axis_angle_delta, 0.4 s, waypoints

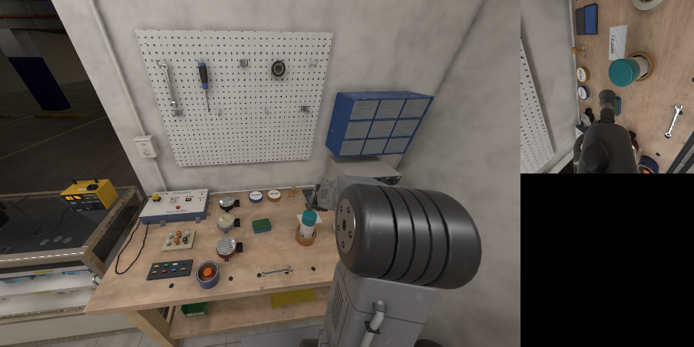R 525 -137 258, 59 -17 -79, -79 -30 -53, 40. Base. Camera 28 142 777, 82 -9 -56, -11 -99 0

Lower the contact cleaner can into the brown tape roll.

position: -1.4 0.4 1.7; rotation: -0.35 -0.93 -0.03 9.4
